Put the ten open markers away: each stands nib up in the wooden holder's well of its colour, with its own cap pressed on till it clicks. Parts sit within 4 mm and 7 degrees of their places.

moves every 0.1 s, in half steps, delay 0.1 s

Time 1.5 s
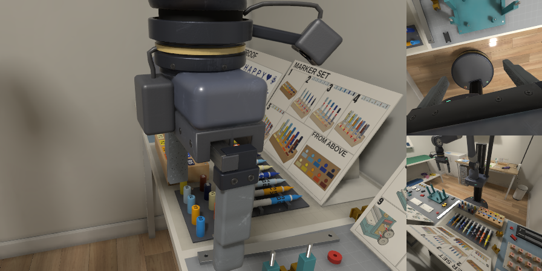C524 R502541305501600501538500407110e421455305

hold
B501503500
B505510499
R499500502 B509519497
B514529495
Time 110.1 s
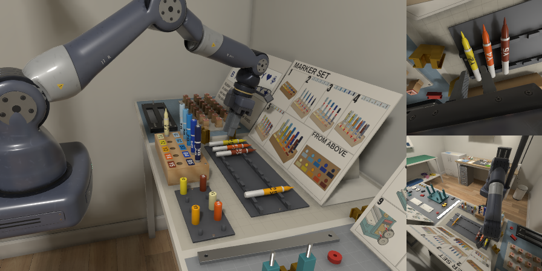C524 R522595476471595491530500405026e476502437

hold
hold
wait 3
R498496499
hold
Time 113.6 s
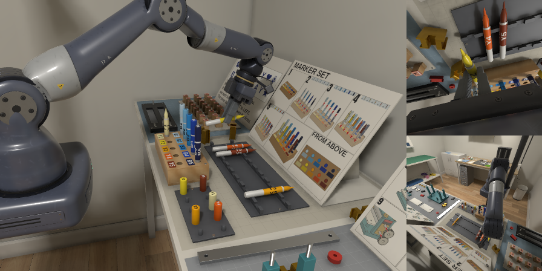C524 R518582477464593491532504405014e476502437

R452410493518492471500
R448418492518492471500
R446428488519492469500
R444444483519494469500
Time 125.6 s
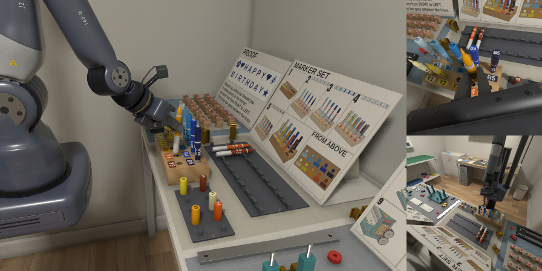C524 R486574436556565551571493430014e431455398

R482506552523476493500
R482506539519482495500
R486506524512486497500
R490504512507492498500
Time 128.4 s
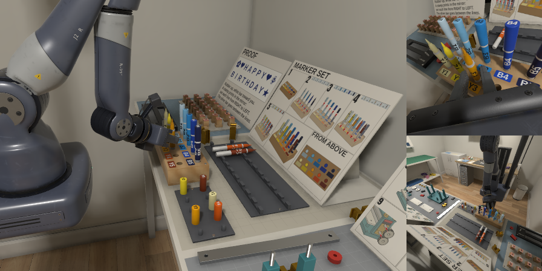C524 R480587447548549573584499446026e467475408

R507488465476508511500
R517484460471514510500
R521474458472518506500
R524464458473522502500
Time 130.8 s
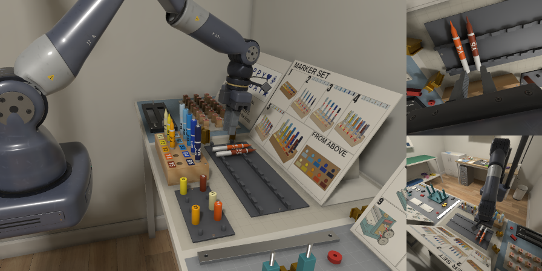C524 R522588461484598492534498406026e470486428

R511528524498506516500
R505512509499502507500
hold
hold
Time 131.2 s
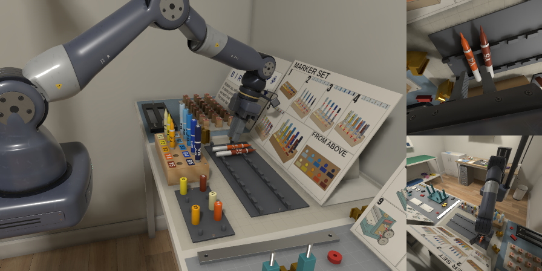C524 R525595467470595490530500405026e478501433

hold
R500504500499502504500
R500510500497502510500
R500516497493500518500
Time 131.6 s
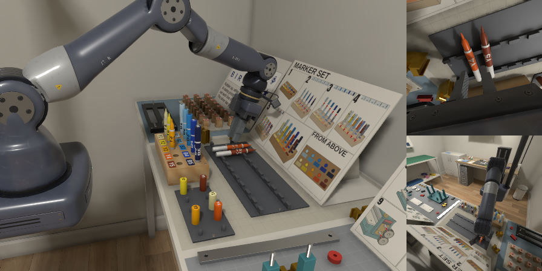C524 R525596467468594490529500404026e479502433

R500518497494500521500
R498518499494500521500
R496514499496500517500
R494520498
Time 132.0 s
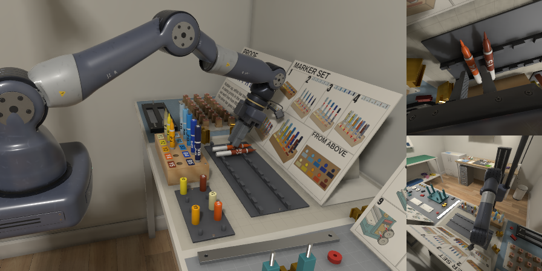C524 R525600467454588486529500404026e484515435

R497524498
R498516499
R500504497500500500500
hold
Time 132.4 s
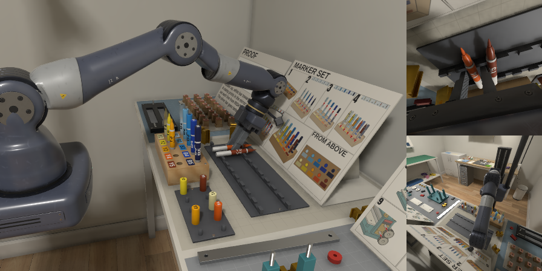C524 R525604467452587485529500404026e485520436

R500498497500500500474
hold
hold
hold
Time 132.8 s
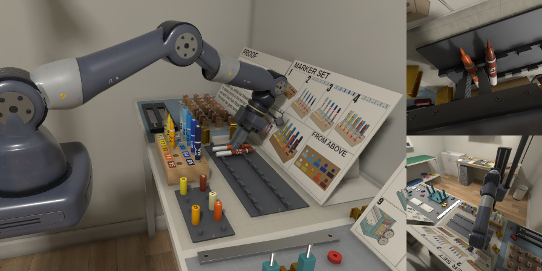C524 R525604467452587485529500404014e486521436

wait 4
R497500498
hold
hold
hold
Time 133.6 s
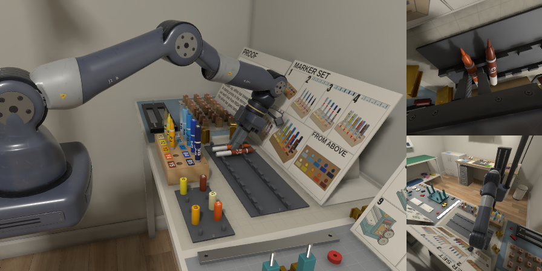C524 R525604467452587485529500404014e485520436

R499482494
R500466490501500496500
R502458478501498486500
R503462464503494477500
R503466451504492470500
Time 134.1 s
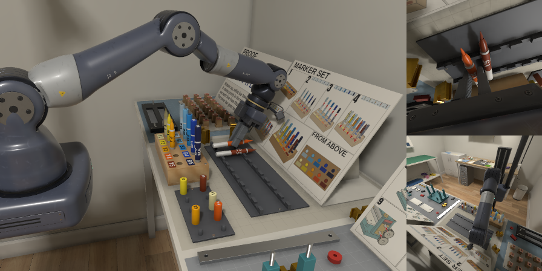C524 R525599465456589485530499405014e484512434

R499470440505490465500
R496470438505488465500
R496470438505488465500
R493472438505488465500
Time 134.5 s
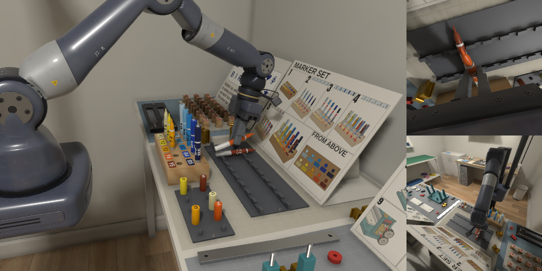C524 R525592453480597487536495407014e474490426

R490472438505490465500
R489470440506490464500
R487472439506490464500
R483474438507490465500
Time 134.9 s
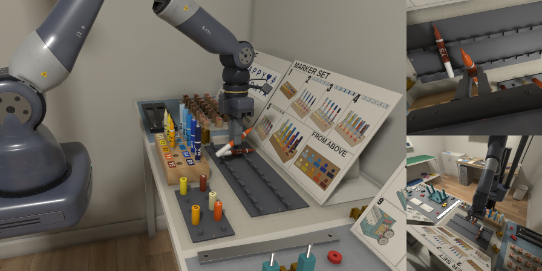C524 R524586440507599491541488409014e462473417

R479476440506490467500
R472476445506488467500
R466478447509486466500
R456480452512486469500
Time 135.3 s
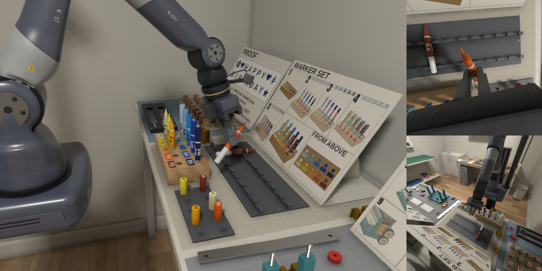C524 R520581427534594498544482412014e448463407

R448482459514484470500
R440484473515484471500
R437486483517482475500
R434488499519480479500
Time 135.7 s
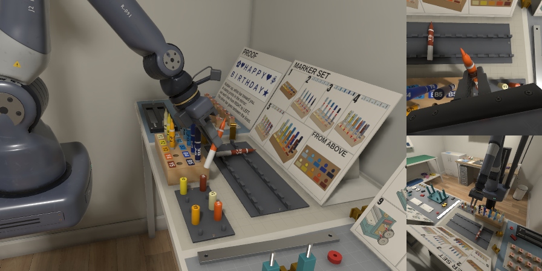C524 R509577418554583512550480416014e435456399

R436492516522478482500
R443494529525476484500
R452496538526474487500
R461498546525474492500
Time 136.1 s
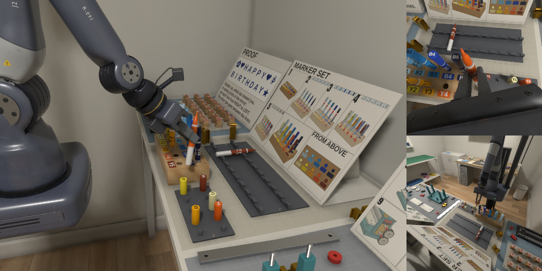C524 R496575420562571534561485422014e429455395

R468500549526472493500
R474504551526472493500
R477508551525474494500
R480508541521480496500
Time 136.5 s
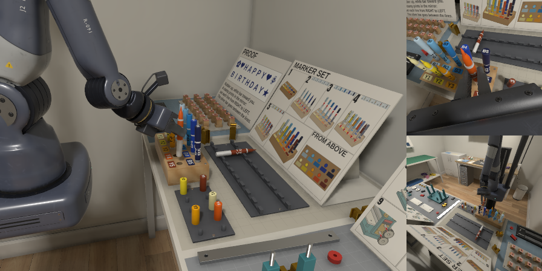C524 R488575431556559558575495434014e439458395

R485506529515486497500
R492504514507492498500
hold
R500500500
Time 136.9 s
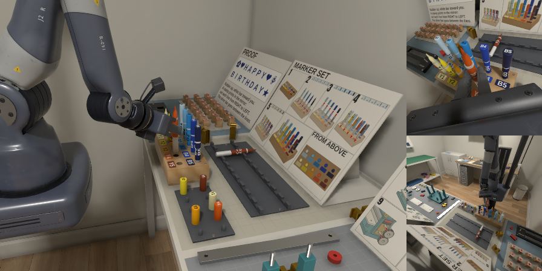C524 R485576437550550570582500442014e451463395

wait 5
R500500500
hold
hold
R500508497
